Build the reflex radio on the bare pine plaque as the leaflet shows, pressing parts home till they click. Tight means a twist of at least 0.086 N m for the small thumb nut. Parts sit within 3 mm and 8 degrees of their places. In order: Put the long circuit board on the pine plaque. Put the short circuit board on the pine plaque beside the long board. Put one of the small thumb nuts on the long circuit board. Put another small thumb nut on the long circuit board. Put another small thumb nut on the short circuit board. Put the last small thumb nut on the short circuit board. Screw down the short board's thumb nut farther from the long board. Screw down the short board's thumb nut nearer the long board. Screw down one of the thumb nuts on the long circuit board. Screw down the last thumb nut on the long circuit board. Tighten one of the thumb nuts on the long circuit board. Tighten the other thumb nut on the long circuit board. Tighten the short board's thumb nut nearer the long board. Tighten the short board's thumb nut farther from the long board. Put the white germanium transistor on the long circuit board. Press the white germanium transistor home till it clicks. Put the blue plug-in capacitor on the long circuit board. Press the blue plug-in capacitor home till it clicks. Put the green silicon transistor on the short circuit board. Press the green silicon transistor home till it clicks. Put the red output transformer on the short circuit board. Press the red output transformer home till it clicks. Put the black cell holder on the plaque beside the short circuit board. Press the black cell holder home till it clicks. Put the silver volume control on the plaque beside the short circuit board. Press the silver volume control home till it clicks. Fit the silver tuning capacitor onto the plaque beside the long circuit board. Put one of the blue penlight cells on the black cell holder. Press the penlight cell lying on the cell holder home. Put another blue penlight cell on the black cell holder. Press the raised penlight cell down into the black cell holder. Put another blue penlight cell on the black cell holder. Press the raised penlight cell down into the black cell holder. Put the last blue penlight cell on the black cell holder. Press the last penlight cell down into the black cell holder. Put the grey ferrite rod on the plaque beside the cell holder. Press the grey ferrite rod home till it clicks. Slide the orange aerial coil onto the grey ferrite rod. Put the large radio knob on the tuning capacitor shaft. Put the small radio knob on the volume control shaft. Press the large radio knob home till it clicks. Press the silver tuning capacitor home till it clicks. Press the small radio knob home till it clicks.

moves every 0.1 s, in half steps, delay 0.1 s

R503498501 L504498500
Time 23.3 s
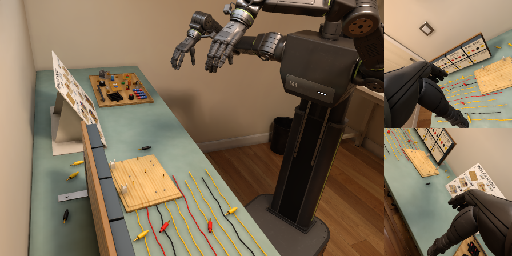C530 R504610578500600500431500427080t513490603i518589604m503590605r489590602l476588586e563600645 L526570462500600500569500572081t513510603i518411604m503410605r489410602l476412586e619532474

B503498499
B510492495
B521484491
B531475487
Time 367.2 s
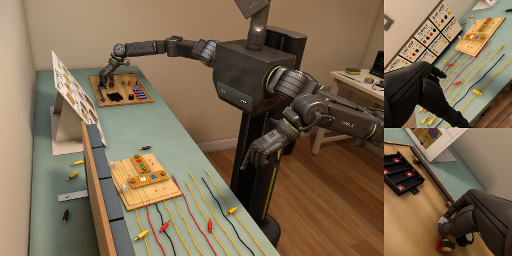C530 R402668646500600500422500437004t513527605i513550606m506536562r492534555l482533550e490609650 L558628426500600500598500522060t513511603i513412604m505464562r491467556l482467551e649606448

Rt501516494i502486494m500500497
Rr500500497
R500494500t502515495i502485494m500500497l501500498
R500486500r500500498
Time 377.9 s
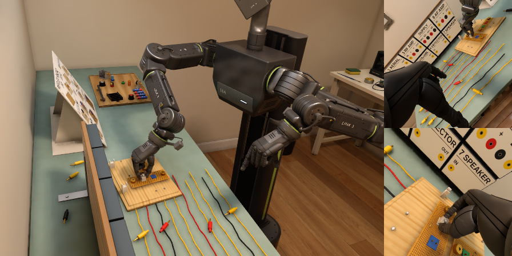C530 R474664454500600498411499454003t513528604i513550605m506538553r491536547l482535543e475592534 L558629426500600500598500522060t513511603i513412604m505464562r491467556l482467551e649606449

Rt500499500i500501500
Ri500501500
Rt500498500i500502500
Rt500498500i500502500
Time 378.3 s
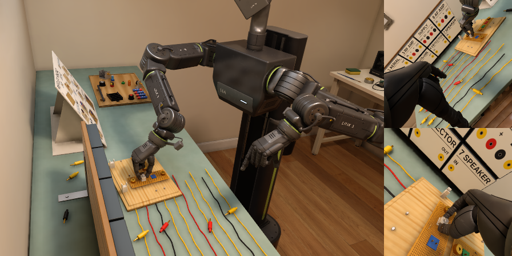C530 R474664454500600498411499454005t513526605i513552606m506538553r491536547l482535543e475592534 L558629426500600500598500522060t513511603i513412604m505464562r491467556l482467551e649606449

Rt500497500i500503500
Rm500500502r500500501l500500501
Rt500499500m500499504r500500503l500499503
Rm500498505r500499503l501497504
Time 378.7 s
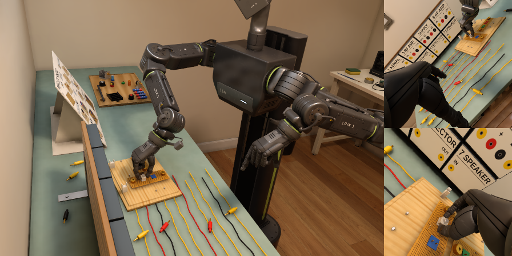C530 R474664454500600498411499454010t513524605i513554606m506538554r491536548l482535543e475592534 L558629426500600500598500522060t513511603i513412604m505464562r491467556l482467551e649606449

Rm500499505r500498506l500499503
R501492502502500499500
R501484502502498499500m500501503r500500503l500500501
R501482502m499501503r500500502l500500501
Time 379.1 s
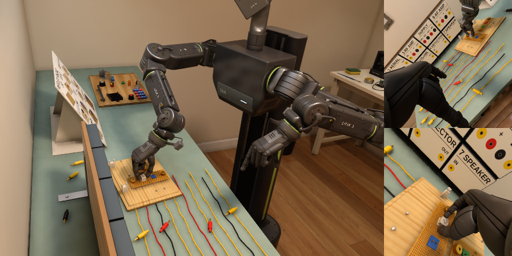C530 R474664454500600498411499454009t513524605i513555606m506536559r491534553l482534547e475592534 L558629426500600500598500522060t513511603i513412604m505464562r491467556l482467551e649606449

R499486503502498499500r500500502l500500501
R502494504l500500501
Rm500500501l501500501
Rl501500501
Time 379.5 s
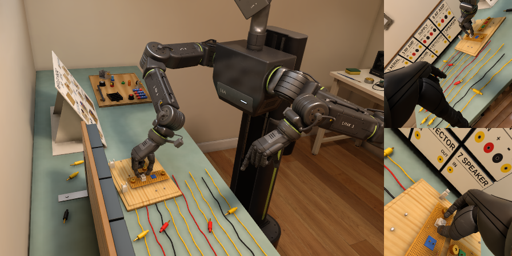C530 R474662454501600499411500453009t513524605i513555606m505537561r491534555l481534548e475591534 L558628426500600500598500522060t513511603i513412604m505464562r491467556l482467551e649606449

Rl500500501
Rl500500501
R499498503
hold
Rt500506500i500493500l501499501
hold
Rt500506500i501492500
Rt500506499i501492499
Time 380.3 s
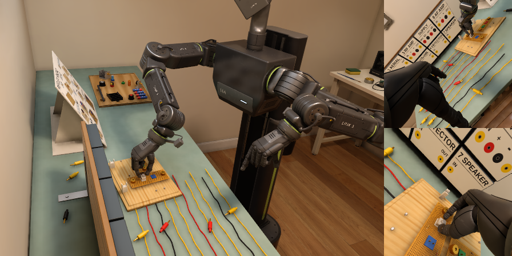C530 R474662454501600499412501453004t513527605i513550606m505537562r491534556l482533550e475591534 L558629426500600500598500522060t513511603i513412604m505464562r491467556l482467551e649606449

Rt500503499i501496499
Rt500507498i501491497r500500499
Rt501514495i502485494m500500497r500500497l500500498
Rt502519492i503480491
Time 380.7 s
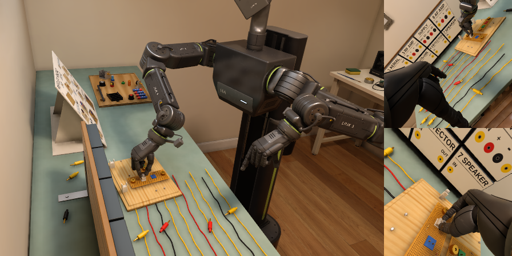C530 R474662454501600499412500453000t513529605i514548606m505537562r492534556l482532550e475591534 L558629426500600500598500522060t513511603i513412604m505464562r491467556l482467551e649606449

R502500504i504481491l501500498
R502506504t502518493i504480491m500500497r500500498l501500498
R502510504r500500498
R502516504m500500497r500500498l500500498
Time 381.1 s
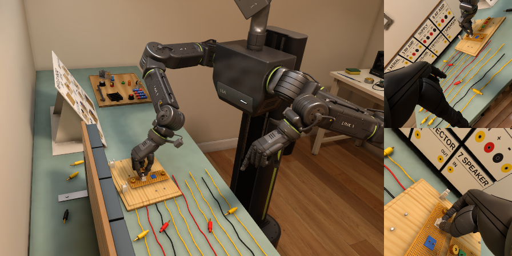C530 R474662454501600499411500453000t513531604i513547606m505537559r492534553l483532548e475591534 L558629426500600500598500522060t513511603i513412604m505464562r491467556l482467551e649606449

R502520504
R502524504m500500498r500500498l500500498
R502526504
Rm500500498r500500498l500501498
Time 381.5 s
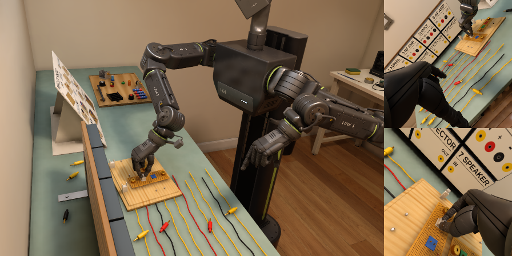C530 R474662454500600499411500454000t513531604i514546606m505537556r492533550l482533545e475592534 L558628426500600500598500522060t513511603i513412604m505464562r491467556l482467551e649606448

hold
R502526504
Rm500501498r500501499l500501499
hold
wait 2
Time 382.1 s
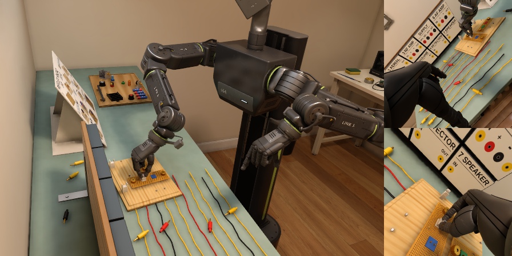C530 R474662454500600498411499454000t513530604i514546605m505538553r492534548l482534543e475592534 L558628426500600500598500522060t513511603i513412604m505464562r491467556l482467551e649606448

R502518504r500501499l500501500
R502510504
R502502504e502494499
R502494504
hold
R500494504
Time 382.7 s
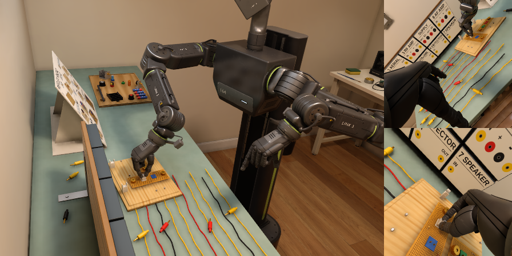C530 R474662454501600499411500453000t513530604i514546606m505538553r492535547l482535543e475592534 L558629426500600500598500522060t513511603i513412604m505464562r491467556l482467551e649606448

hold
hold
hold
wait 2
R502496504
